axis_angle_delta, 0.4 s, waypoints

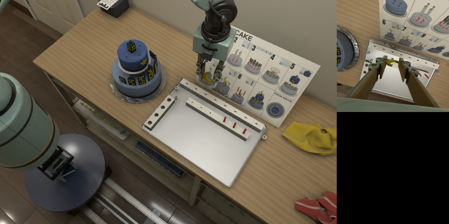R 599 -572 183, 1 -1 -100, 17 -99 1, 41. Base. Camera 18 -824 1044, 37 30 -88, 58 -81 -3

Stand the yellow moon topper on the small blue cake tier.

position: -2.7 11.4 7.3; rotation: 0.02 0.04 1.00 26.5; gripper: 4.0
base: 0.0 0.0 0.0
